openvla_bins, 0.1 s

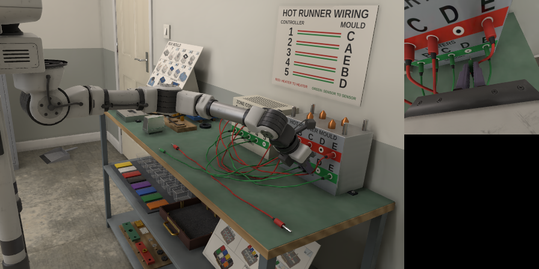R 320 102 1065, 58 58 57, 48 31 -82, 10. Base. Camera 505, 3 -95 -32

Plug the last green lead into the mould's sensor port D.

129 130 130 128 128 128 1 128 128 128
